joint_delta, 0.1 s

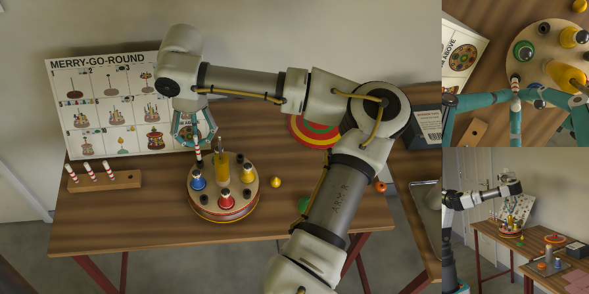R joints 115 45 -96 114 104 -91 -108, 564 -163 176, 0 0 -100, -100 7 0, 7, tips 0 -9 199, 8 5 199, -10 5 199. Torso joints 260. Base. Camera -40 -152 979, 58 -7 -81, -18 -98 -4

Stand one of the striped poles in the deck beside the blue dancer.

R493503499500499505496493t500510497i485493494m516490493 B500500500
